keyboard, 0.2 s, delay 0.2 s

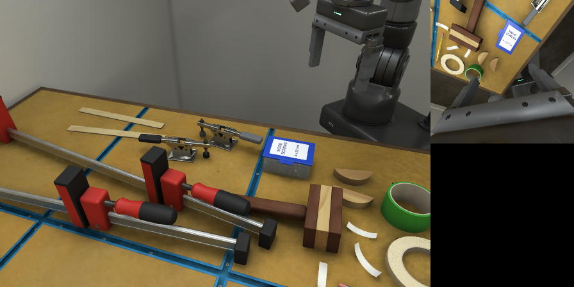R 214 265 540, 0 100 0, -43 0 90, 110. Camera 511, -2 62 79, 100 2 0

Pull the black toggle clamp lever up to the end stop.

> a44 f4 w10 e4 l2 x54
